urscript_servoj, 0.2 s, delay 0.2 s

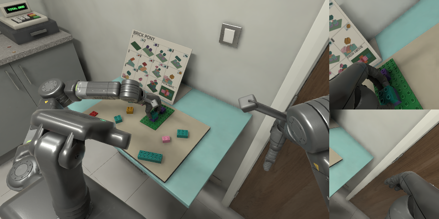R joints 147 65 -79 105 -82 106 -138, 422 -318 294, 0 0 -100, 100 0 0, 96, tips 15 -12 123, 21 106 124, 4 106 125, -13 107 122, -28 104 102. L joints 113 44 -88 111 67 -79 65, 556 140 59, 0 0 -100, -100 8 0, 29, tips 14 -23 124, 23 -67 125, 5 -67 125, -11 -42 56, -22 -42 51. Torso joints 147. Base. Camera 58 -241 681, 61 39 -69, 53 -85 -1
servoj([2.5611, 1.1282, -1.3814, 1.8335, -1.4360, 1.8482, -2.4119]) # right
rq_move(0) # right
set_thumb([0.015, -0.012, 0.123]) # right
set_index([0.021, 0.106, 0.124]) # right
set_middle([0.004, 0.106, 0.125]) # right
set_ring([-0.013, 0.107, 0.122]) # right
set_little([-0.028, 0.104, 0.102]) # right
servoj([1.9798, 0.7635, -1.5366, 1.9326, 1.1762, -1.3799, 1.1327]) # left
rq_move(177) # left
set_thumb([0.014, -0.023, 0.124]) # left
set_index([0.023, -0.067, 0.125]) # left
set_middle([0.005, -0.067, 0.125]) # left
set_ring([-0.011, -0.042, 0.056]) # left
set_little([-0.022, -0.042, 0.051]) # left
set_torso([0.147])
set_base([0.000, 0.000, 0.0000])

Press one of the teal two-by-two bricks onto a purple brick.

servoj([2.5592, 1.1311, -1.3820, 1.8403, -1.4355, 1.8464, -2.4087]) # right
servoj([2.0386, 0.8548, -1.5026, 1.9604, 1.2898, -1.3706, 0.9850]) # left
rq_move(137) # left
set_thumb([0.014, -0.016, 0.124]) # left
set_index([0.023, -0.076, 0.125]) # left
set_middle([0.005, -0.076, 0.125]) # left
set_ring([-0.011, -0.042, 0.059]) # left
set_little([-0.022, -0.041, 0.054]) # left
set_torso([0.148])
